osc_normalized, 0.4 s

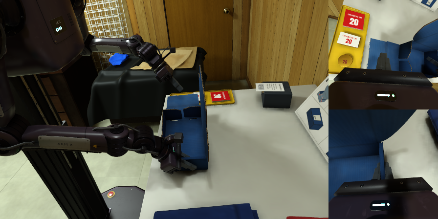R 463 -130 834, 64 17 -75, 0 -98 -22, 9. L 434 215 945, 58 -19 -79, -1 -97 23, 0. Base. Camera 486 -655 1405, -13 83 -54, 99 6 -15

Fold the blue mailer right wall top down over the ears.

[0.001, 0.004, 0.000, 0.000, 0.000, 0.000, 0.92, 0.095, 0.450, -0.104, -0.227, 0.015, 0.009, 1.00, 0.000, 0.000, 0.000]
